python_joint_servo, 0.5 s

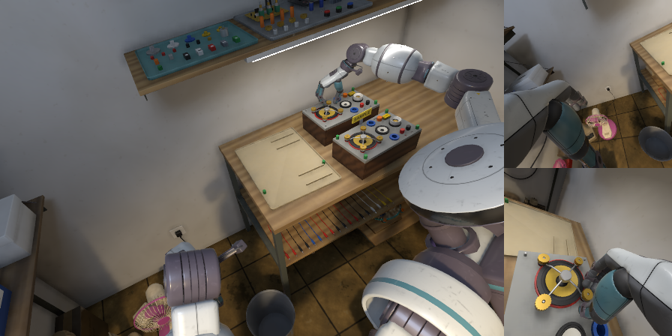R joints 136 66 -94 70 112 -65 -35, 846 -554 140, 0 0 -100, 81 59 0, 32, tips 21 32 153, 34 84 154, 9 84 154. L joints 37 82 42 129 88 -98 33, 513 456 292, 0 0 -100, -100 0 0, 119, tips 21 14 152, 30 -130 154, 6 -130 154. Torso joints 271. Base. Camera 130 503 944, 59 -42 -69, -69 -71 -16
right.servo_j([2.380, 1.154, -1.636, 1.229, 1.958, -1.137, -0.615])
right.gripper.move(0.032)
right.move_thumb(0.021, 0.032, 0.153)
right.move_index(0.034, 0.084, 0.154)
right.move_middle(0.009, 0.084, 0.154)
left.servo_j([0.645, 1.427, 0.736, 2.249, 1.538, -1.715, 0.584])
left.gripper.move(0.119)
left.move_thumb(0.021, 0.014, 0.152)
left.move_index(0.030, -0.130, 0.154)
left.move_middle(0.006, -0.130, 0.154)
torso.move(0.271)
base.move(0.000, 0.000, 0.000)

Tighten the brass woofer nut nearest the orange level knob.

right.gripper.move(0.017)
right.move_thumb(0.021, 0.040, 0.153)
right.move_index(0.034, 0.078, 0.154)
right.move_middle(0.009, 0.075, 0.154)
